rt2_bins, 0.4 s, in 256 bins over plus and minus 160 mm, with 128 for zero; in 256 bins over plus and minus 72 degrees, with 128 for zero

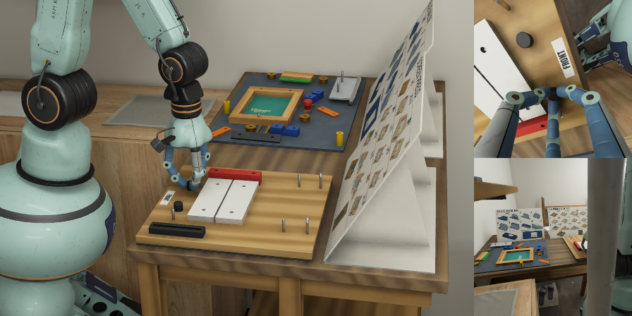R 220 -140 40, 0 0 -100, -27 96 0, 12, tips 0 -13 146, 13 8 146, -12 7 146. Base. Camera 150 -1589 766, 10 90 -42, 99 -13 -3

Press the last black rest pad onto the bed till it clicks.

0 128 128 128 128 128 128 217 128 118 131 139 135 133 118 135 132 128 128 128
